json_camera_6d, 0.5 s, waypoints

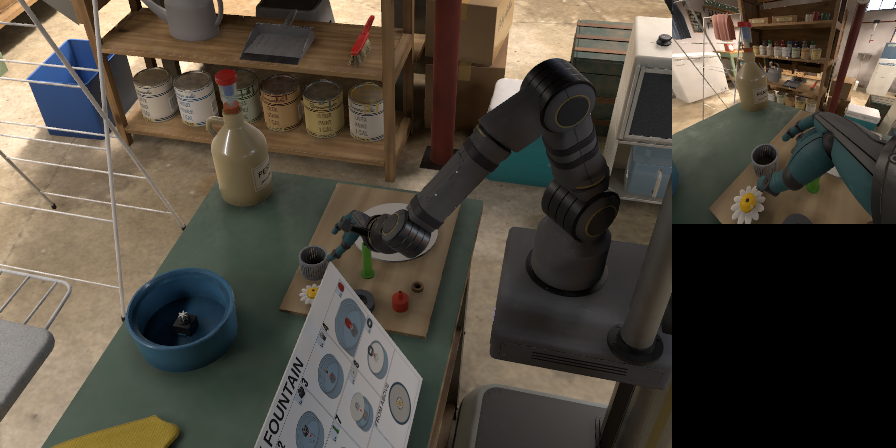R -3 35 1344, -63 52 58, 11 -67 73, 39, tips 13 4 105, 13 75 106, 6 36 62. Base. Camera 1063, -6 -74 -67
{"arm": {"position": [-0.003, 0.035, 1.344], "rotation": [-0.766, -0.528, -0.367, 0.113, -0.673, 0.731], "gripper": 0.039, "thumb": [0.013, 0.004, 0.105], "index": [0.013, 0.075, 0.106], "middle": [0.006, 0.036, 0.062]}, "base": [0.000, 0.000, 0.000]}

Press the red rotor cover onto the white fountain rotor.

{"arm": {"position": [0.135, 0.095, 1.317], "rotation": [-0.692, -0.695, -0.195, 0.444, -0.623, 0.644], "gripper": 0.039, "thumb": [0.013, 0.004, 0.105], "index": [0.013, 0.075, 0.106], "middle": [0.006, 0.037, 0.061]}, "base": [0.000, 0.000, 0.000]}
